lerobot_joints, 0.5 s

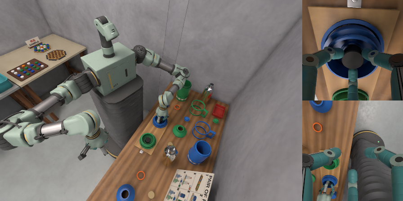R joints 118 67 -101 125 -113 118 23, 370 -328 344, 0 0 -100, -100 10 0, 46, tips 0 -31 146, 27 16 146, -26 15 147. L joints 62 41 -93 123 -149 97 101, 364 151 51, 2 -5 -100, 68 73 -3, 36, tips 0 26 146, 23 -12 146, -23 -12 146. Torso joints 426. Base. Camera 698 -355 1025, -42 47 -78, 71 70 4
{"right_j1.pos": 117.7, "right_j2.pos": 67.4, "right_j3.pos": -100.9, "right_j4.pos": 124.6, "right_j5.pos": -113.2, "right_j6.pos": 118.4, "right_j7.pos": 22.8, "right_grip.pos": 32, "right_thumb_x.pos": 0.0, "right_thumb_y.pos": -31.1, "right_thumb_z.pos": 146.1, "right_index_x.pos": 27.2, "right_index_y.pos": 15.7, "right_index_z.pos": 146.2, "right_middle_x.pos": -26.4, "right_middle_y.pos": 15.3, "right_middle_z.pos": 146.6, "left_j1.pos": 62.3, "left_j2.pos": 41.2, "left_j3.pos": -92.9, "left_j4.pos": 122.7, "left_j5.pos": -149.3, "left_j6.pos": 96.8, "left_j7.pos": 101.4, "left_grip.pos": 25, "left_thumb_x.pos": 0.0, "left_thumb_y.pos": 26.4, "left_thumb_z.pos": 146.1, "left_index_x.pos": 22.8, "left_index_y.pos": -12.3, "left_index_z.pos": 146.0, "left_middle_x.pos": -22.5, "left_middle_y.pos": -12.1, "left_middle_z.pos": 145.8, "t1.pos": 426.1, "forward.pos": 0.0, "left.pos": 0.0, "turn_left.pos": 0.0}

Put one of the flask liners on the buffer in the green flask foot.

{"right_j1.pos": 117.7, "right_j2.pos": 67.4, "right_j3.pos": -100.9, "right_j4.pos": 124.6, "right_j5.pos": -113.2, "right_j6.pos": 118.4, "right_j7.pos": 22.8, "right_grip.pos": 32, "right_thumb_x.pos": 0.0, "right_thumb_y.pos": -30.3, "right_thumb_z.pos": 146.1, "right_index_x.pos": 27.2, "right_index_y.pos": 15.9, "right_index_z.pos": 146.1, "right_middle_x.pos": -26.5, "right_middle_y.pos": 15.5, "right_middle_z.pos": 146.5, "left_j1.pos": 64.9, "left_j2.pos": 41.7, "left_j3.pos": -91.9, "left_j4.pos": 125.4, "left_j5.pos": -147.5, "left_j6.pos": 99.6, "left_j7.pos": 101.5, "left_grip.pos": 31, "left_thumb_x.pos": 0.0, "left_thumb_y.pos": 30.2, "left_thumb_z.pos": 146.1, "left_index_x.pos": 26.5, "left_index_y.pos": -14.4, "left_index_z.pos": 146.0, "left_middle_x.pos": -26.1, "left_middle_y.pos": -14.3, "left_middle_z.pos": 145.8, "t1.pos": 426.1, "forward.pos": -0.1, "left.pos": 0.0, "turn_left.pos": 0.0}
